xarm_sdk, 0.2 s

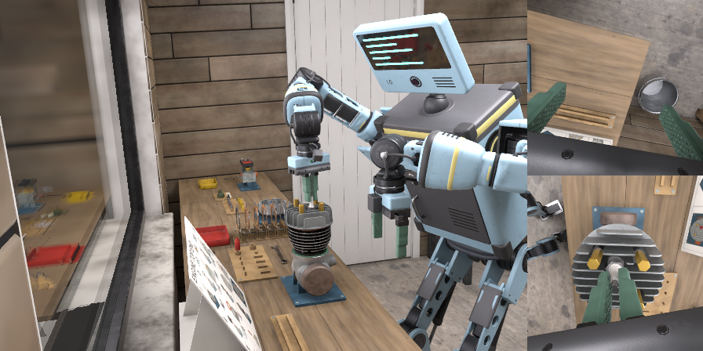R 482 -121 295, -1 3 -100, 100 -9 -1, 10. L 507 207 264, 0 -1 -100, 34 94 -1, 110. Base. Camera 1253 959 672, -49 -84 -23, -86 51 -6
right.set_servo_cartesian([482.2, -121.4, 295.2, -179.4, -1.5, 84.8])
right.set_gripper_position(76)
left.set_servo_cartesian([506.6, 207.4, 263.8, -179.4, 0.3, 160.3])
left.set_gripper_position(850)
base.move(0.0, 0.0, 0.0)

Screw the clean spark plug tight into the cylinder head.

right.set_servo_cartesian([482.4, -121.3, 295.3, -179.2, -0.9, 83.7])
right.set_gripper_position(0)
left.set_servo_cartesian([506.9, 207.6, 263.7, -179.4, 0.3, 160.3])
base.move(0.2, 0.2, 0.0)
